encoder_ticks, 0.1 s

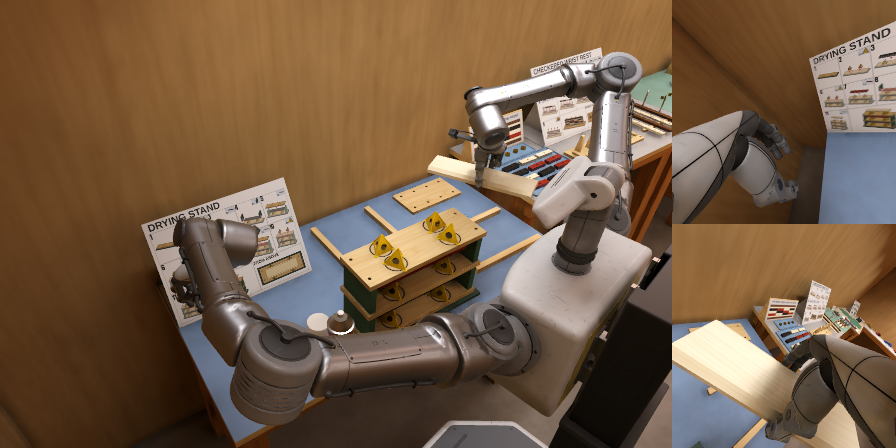R joints 127 83 -109 126 -88 105 -49, 436 -334 314, 0 -1 -100, 27 -96 1, 78, tips 11 4 134, 26 98 135, 7 98 135, -11 46 60. L joints 117 95 -114 99 -99 63 -123, 598 472 283, 0 0 -100, -88 -48 0, 39, tips 14 -23 134, 25 -78 136, 7 -79 135, -11 -44 71. Torso joints 593. Base. Camera -141 785 1085, 57 -54 -62, -70 -72 -1
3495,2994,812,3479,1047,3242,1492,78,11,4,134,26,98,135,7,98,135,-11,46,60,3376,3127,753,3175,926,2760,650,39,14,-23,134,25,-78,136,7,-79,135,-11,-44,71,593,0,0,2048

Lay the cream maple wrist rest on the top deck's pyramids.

3509,2905,868,3516,1071,3181,1458,63,13,42,129,24,76,134,7,81,133,-11,46,60,3376,3128,753,3176,926,2760,650,39,14,-23,134,26,-78,136,7,-78,135,-11,-44,71,593,0,0,2048
